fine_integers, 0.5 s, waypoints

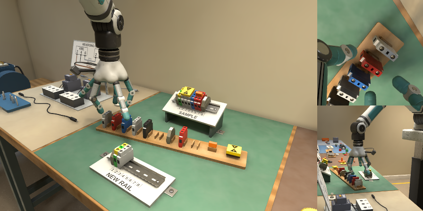R 714 48 945, 1 6 -100, 89 -45 -2, 66, tips 0 -41 147, 112 -37 130, 24 34 147, -24 33 146, -112 -37 130. Camera 144 -244 1220, 89 21 -41, 23 -97 -1
71351,4769,94472,-26372,-16235,-541,6614,0,-4102,14681,11234,-3652,12960,2414,3353,14668,-2384,3321,14647,-11200,-3663,12992

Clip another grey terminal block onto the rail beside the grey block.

73885,6448,93173,-26056,-16778,-581,6629,0,-4063,14692,11235,-3652,12859,2466,3398,14638,-2385,3338,14641,-11357,-3733,12836
